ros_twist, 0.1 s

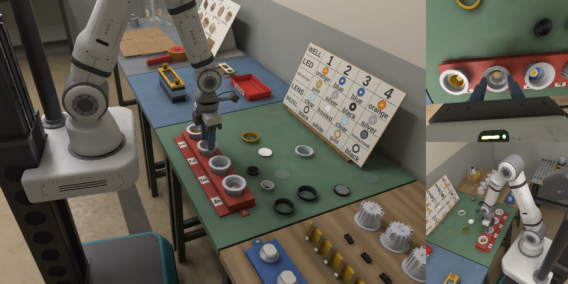R 395 5 74, 1 0 -100, 19 -98 0, 46. Base. Camera 208 -900 727, 18 80 -58, 98 -22 1

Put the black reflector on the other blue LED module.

twist: {linear: {x: 0.000, y: 0.000, z: 0.000}, angular: {x: 0.00, y: 0.00, z: 0.00}}
gripper: {position: 0.053}
cmd_vel: {linear: {x: 0.000, y: 0.000}, angular: {z: 0.00}}
